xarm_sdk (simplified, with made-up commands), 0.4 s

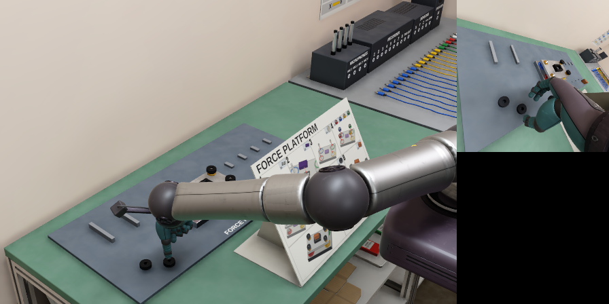R 563 310 70, 0 0 -100, 64 -77 0, 40, tips 14 19 124, 24 74 125, 6 74 125, -10 40 66, -21 39 60. Base. Camera -165 1018 951, 53 -66 -53, -78 -62 1
arm.set_servo_cartesian([563.4, 310.0, 70.1, -179.7, -0.1, 40.0])
arm.set_gripper_position(352)
arm.move_thumb(14.3, 19.1, 123.9)
arm.move_index(24.0, 73.9, 125.0)
arm.move_middle(5.9, 73.8, 125.4)
arm.move_ring(-9.9, 40.2, 65.8)
arm.move_little(-21.0, 39.4, 59.5)
base.move(0.0, 0.0, 0.0)

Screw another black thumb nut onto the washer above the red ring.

arm.set_servo_cartesian([564.3, 309.4, 38.3, -179.7, -0.1, 40.0])
arm.set_gripper_position(356)
arm.move_thumb(14.5, 18.3, 123.9)
arm.move_index(24.1, 74.7, 124.9)
arm.move_middle(5.9, 73.9, 125.3)
arm.move_ring(-10.0, 40.3, 65.4)
arm.move_little(-21.5, 39.2, 59.0)
base.move(0.0, 0.1, 0.0)
